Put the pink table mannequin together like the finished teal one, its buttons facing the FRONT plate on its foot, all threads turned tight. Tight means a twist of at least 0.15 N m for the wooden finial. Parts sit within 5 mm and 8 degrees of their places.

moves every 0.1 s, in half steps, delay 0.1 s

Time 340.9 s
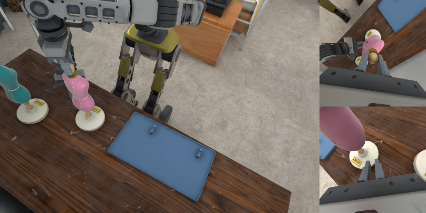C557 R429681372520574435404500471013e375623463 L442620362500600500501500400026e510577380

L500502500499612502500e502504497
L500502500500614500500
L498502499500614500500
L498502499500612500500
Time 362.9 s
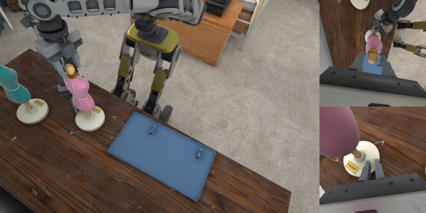C557 R431691366520573434404500470013e379629456 L442620361500600500551500586047e510570385

L498502499500438500500
L501502498500466500500
hold
hold
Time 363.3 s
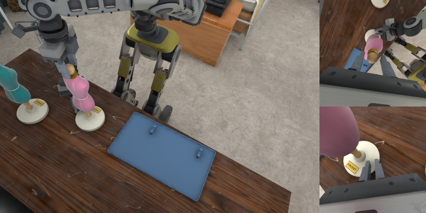C557 R431691366520573434404500470013e379629456 L442620361499600500514500599047e510569387

hold
L498502499501500498460
L499502497501500498460
L499502497500500500468
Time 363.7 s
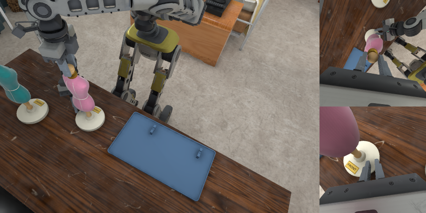C557 R431691366520573435404500470013e379629456 L442620361500600500514500599027e510569387

L499502497
hold
hold
L499502497500524500500
L499502497500550500500
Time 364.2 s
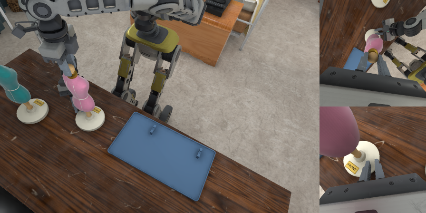C557 R431691366520573434404500470013e379629456 L442620361500600500514500599027e510569387

L499502497500578500500
L499502497500600500500
L499502497500610500500
L499502497500612500500
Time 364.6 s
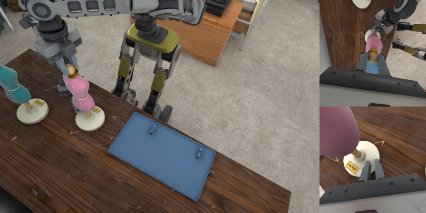C557 R431691366520573435404500470013e379629456 L442620361500600500564500577027e510571385

L498502499500612500500
L498502499500612500500
L498502499502612501500e502506494
L498502499502612501500
